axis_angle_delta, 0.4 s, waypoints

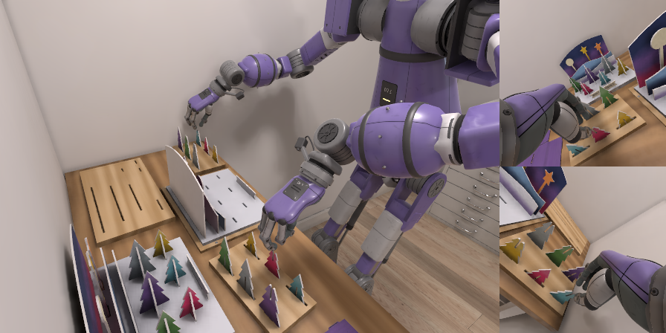R 467 -433 901, 14 -29 -95, 98 19 8, 13, tips 15 33 124, 24 60 125, 6 61 125, -10 41 66. L 470 201 911, 8 2 -100, -96 -26 -8, 13, tips 15 -33 124, 24 -61 126, 7 -61 125, -10 -40 66. Base. Camera 697 573 1337, -35 -78 -52, -92 39 3

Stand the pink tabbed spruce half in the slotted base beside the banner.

right position: 0.0 0.0 0.0; rotation: -0.29 0.92 -0.27 0.1; gripper: 1.2; thumb: 0.0 0.0 0.0; ring: 0.0 0.0 0.0
left position: 0.2 0.0 -5.6; rotation: -0.21 -0.65 0.73 0.6; gripper: 1.4; thumb: 0.0 0.0 0.0; index: 0.0 0.0 0.0; middle: 0.0 0.0 0.0; ring: 0.0 0.0 0.0
base: 0.0 0.0 0.0
